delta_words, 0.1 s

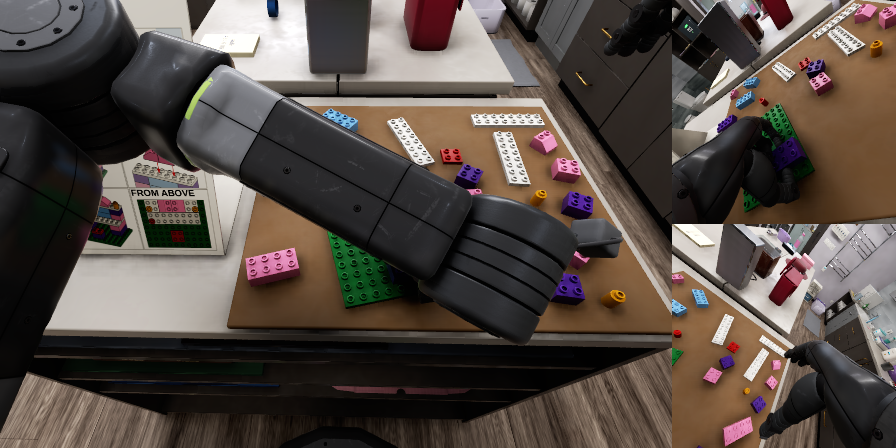R 299 163 302, 0 100 0, 3 0 100, 96, tips 15 -12 123, 21 106 124, 4 106 125, -13 107 122, -28 104 102. L 94 370 207, 2 100 1, 18 1 -98, 19, tips 18 -23 106, 18 -69 107, 6 -44 65, -10 -42 59, -21 -41 53. Base. Head 2 42. Camera 386, -1 80 60, 100 1 0

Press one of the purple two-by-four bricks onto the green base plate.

R right 0 tipaway 0 L up 7 tipaway 0 open 2t500501500i500499500m500500500r500500500l500499499 B500500500 E500500
